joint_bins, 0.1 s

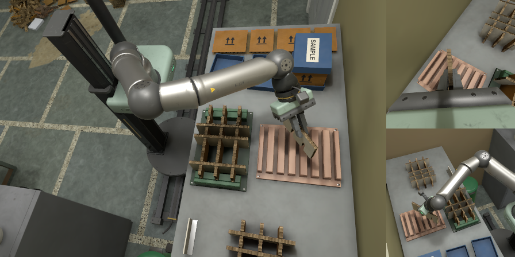R joints 57 65 80 93 -105 79 -86, 662 -229 1025, 37 -51 -78, -81 -58 0, 9. Torso joints 542. Camera 557 -599 1797, -26 41 -88, 96 17 -21

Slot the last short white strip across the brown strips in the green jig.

139 126 134 142 128 121 120 17 128
